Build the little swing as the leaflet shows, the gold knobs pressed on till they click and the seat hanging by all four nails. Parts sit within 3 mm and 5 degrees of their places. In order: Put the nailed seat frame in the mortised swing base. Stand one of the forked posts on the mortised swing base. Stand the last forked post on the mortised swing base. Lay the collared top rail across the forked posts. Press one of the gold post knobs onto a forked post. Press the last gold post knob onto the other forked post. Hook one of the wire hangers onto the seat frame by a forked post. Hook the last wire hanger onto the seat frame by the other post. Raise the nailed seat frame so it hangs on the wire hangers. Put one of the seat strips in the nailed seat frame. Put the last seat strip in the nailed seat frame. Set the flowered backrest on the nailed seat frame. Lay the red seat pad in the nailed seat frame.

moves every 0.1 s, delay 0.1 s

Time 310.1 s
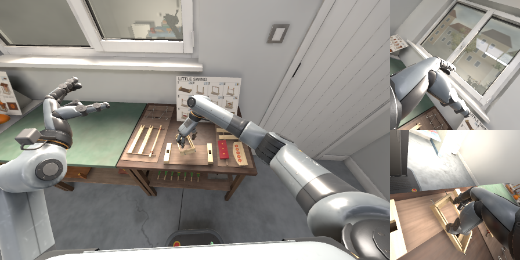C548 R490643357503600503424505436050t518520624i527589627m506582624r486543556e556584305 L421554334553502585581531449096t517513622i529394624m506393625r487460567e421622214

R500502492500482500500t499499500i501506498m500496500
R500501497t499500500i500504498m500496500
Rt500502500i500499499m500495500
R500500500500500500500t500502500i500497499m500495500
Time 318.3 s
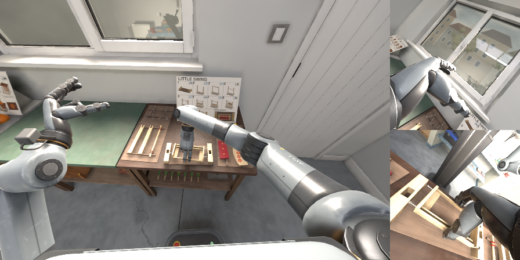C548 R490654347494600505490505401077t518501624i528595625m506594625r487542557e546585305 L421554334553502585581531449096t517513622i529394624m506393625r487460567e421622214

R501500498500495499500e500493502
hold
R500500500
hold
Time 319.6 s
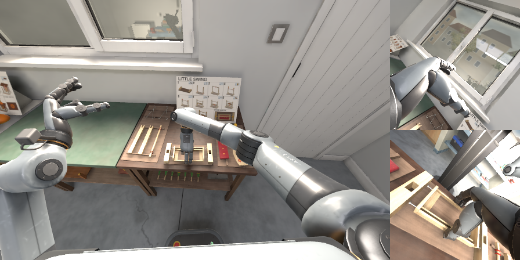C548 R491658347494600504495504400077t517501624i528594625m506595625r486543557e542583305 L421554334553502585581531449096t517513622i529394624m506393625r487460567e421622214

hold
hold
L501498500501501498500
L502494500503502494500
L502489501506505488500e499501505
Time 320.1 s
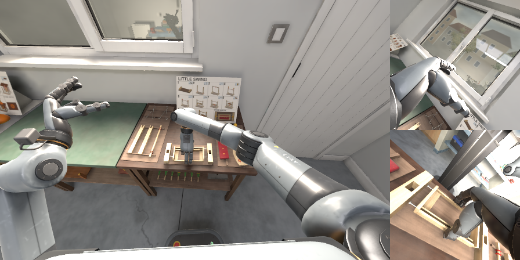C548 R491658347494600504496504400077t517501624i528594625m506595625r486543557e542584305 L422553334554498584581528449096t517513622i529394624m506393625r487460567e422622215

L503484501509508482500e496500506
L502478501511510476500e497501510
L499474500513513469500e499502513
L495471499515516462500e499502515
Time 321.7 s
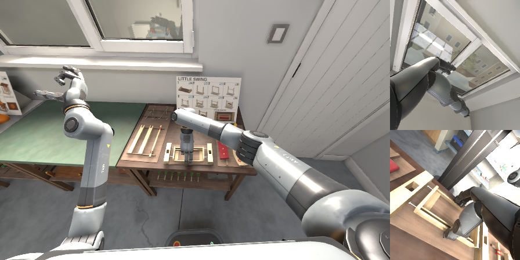C548 R491658347494600504496504400077t517501624i528594625m506595625r486543557e542584305 L380564362406490533465531411096t517513622i529394623m506393625r487460567e420622250

L520577542504504437500e500493525
L530575536500500440500e501492525
L537569528498496446500e501492523
L540563520495493451500e501493521
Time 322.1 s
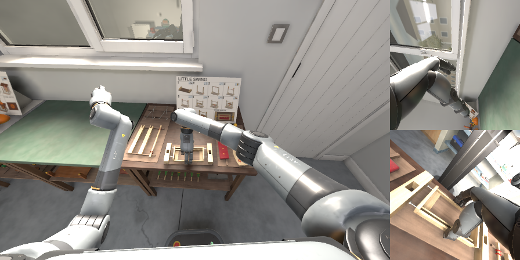C548 R491658347494600504496504400077t517501624i528594625m506595625r486543557e542584305 L393599378433566534503548412096t517513622i529394623m506393625r487460567e420618261

Rt502519501 L539554512493490458500e501492519
L538547507492489464500e502492517
L535539502491488469500e502493515
L531532499490488475500e501493514
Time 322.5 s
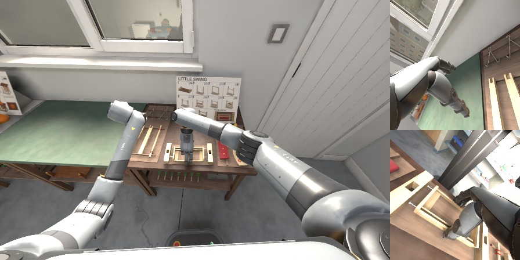C548 R491657347494600504496504400077t517501624i528594625m506595625r486543557e542583305 L410622381476596516539525411096t517513622i529394623m506393625r487460567e421615268

L525525497491489481500e501494512
L519519496492491486500e501495509
L514513496494494490500e501496506
L509507498496496494500e500497504
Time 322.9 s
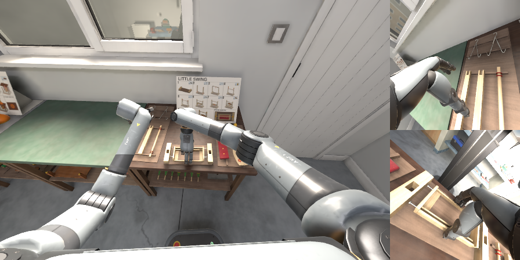C548 R491658347494600504496504400077t517501624i528594625m506595625r486543557e542584305 L420631379497600502555504416096t517513622i529394623m506393625r487460567e422613272

L505503499498498497500
hold
hold
L500500500
hold
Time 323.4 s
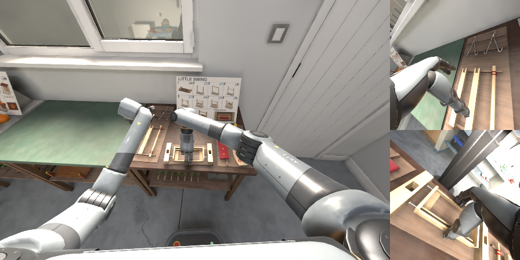C548 R491658347494600504496504400077t517501624i528594625m506595625r486543557e542584305 L421632379499600500556501417096t517513622i529394623m506393625r487460567e422613273

Rt501509501i500495501m500495500 L498502500500497500500t500495502i499505501m500506500
Rt500499500i500499500m500499500 L496505500500492500500t500489502i499511501m500511500
Ri500501500m500501500 L493508501500485500500t500489502i499511501m500512500
Rt500499500i500502500m500502500 L490511501500479500500t500490500i499512500m500512500
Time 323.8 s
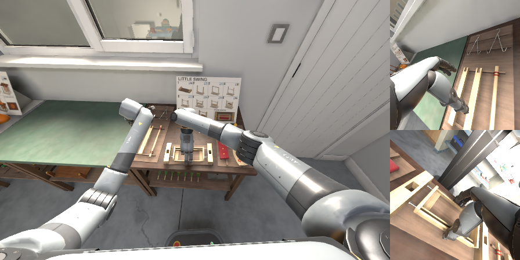C548 R491658347494600504496504400080t517499624i528595625m506595625r486543557e542584305 L419634379500600500566500425083t517503624i528405625m506403625r487460567e424613274

Rt500499500i500502500m500502500 L487514501500475500500t500490500i499512500m500512500
Rt500498500i500503500m500503500 L485517501500471501500t500491500i499511500m500512500
R500494500t500495500i500504500m500505500r500499504 L484516502500470501500t500489500i499511500m500512500
R500483500t500495500r500499505 L486516502500471501500t500490500i499511500m500512500
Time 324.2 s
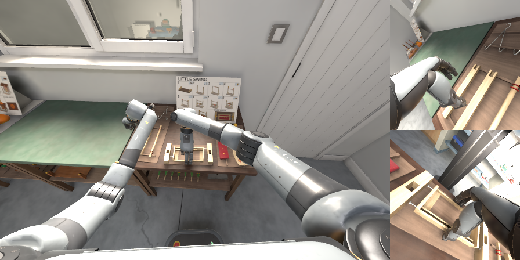C548 R491657347494600504496504400087t517496624i528600625m506599625r486543558e543583305 L413640380500600500591500458057t517492624i527419625m506418625r487460567e429610279

R501477500500504501500i500502500r500499505 L489513501500475501500t500491500i500505500m500505500
R501478499501512502500t500498500r500499505e527498503 L494510500500481500500t500491500i500504500m500505500
R504482499501520503500r500499504e536501500 L497509499500488500500t500493499i500506499m500505499r500500499
R508485499501526504500r500499504e543505495 L499511499500494501500t500501500i500502500m500502500r500499500
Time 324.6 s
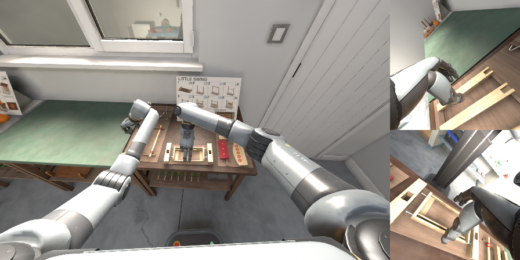C548 R491648347493600507479505402093t517492623i529602625m506602625r487541564e554583306 L410646380500600501599500487037t517480624i526427625m506427624r487460567e433606285

R511486499501529505500r500499502 L500510500t500500499i500501500r500499500
R514487499501530505500 L501505500500500500500t500499500i500499500r500500501
R517488499501530505500 Li500499500r500501500
R519490498501530506500
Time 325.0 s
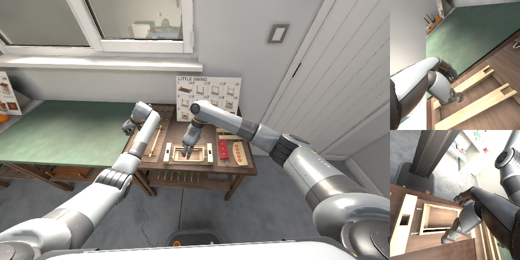C548 R497642347491599513438505422093t517492623i529602625m506602625r487540567e574586299 L410648380500600501599500489036t517480623i526427625m506427625r487460567e434605286

R519492498501530506500
R519493498501529505500
R519494498501529505500
R517495498501529505500
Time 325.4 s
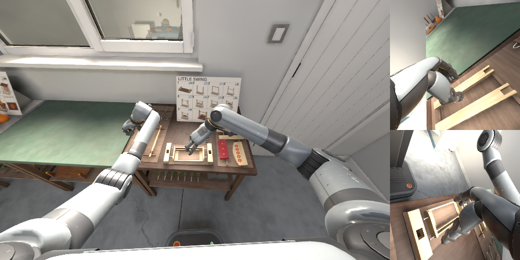C548 R505639346491598520410500457093t517492623i529602625m506602625r487540566e592589287 L410648380500600501599500488036t517479623i526427625m506427625r487460567e433605286

R517496499502530505500
R518497499502530504500
R518497499501529504500
R519497499501529505500
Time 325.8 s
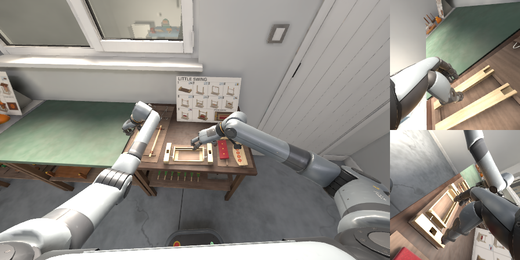C548 R513637346495596526400495501094t517492623i529602625m506602625r487540566e603591274 L410648380500600501599500488036t517479623i526427625m506427625r487460567e433605286

R520497499502530505500 L499501500
R522498500502530505500
R523498500502529504500
R524497500501529504500
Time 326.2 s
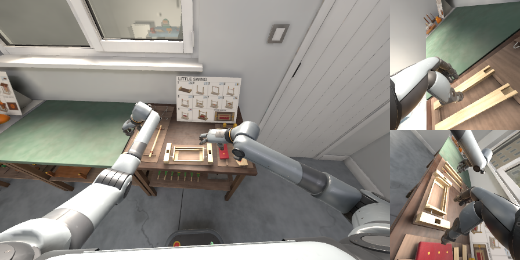C548 R523635345500595530411487544094t517492623i529602625m506602625r487540566e606597259 L409648380500600501599500488036t517479623i526427625m506427625r487460567e433605286

R525497500501530504500
R526498500502530504500
R526498500502530504500
R526497500501531504500
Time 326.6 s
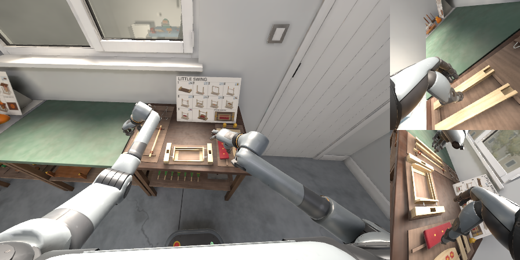C548 R534634345507595531440479577094t517492623i529602625m506602625r487540566e601607244 L409648380500600501599500488036t517479623i526427625m506427625r487460567e433606286

R525497499501530503500
R522498499501528503500
R518498499501524503500
R514499499501519502500
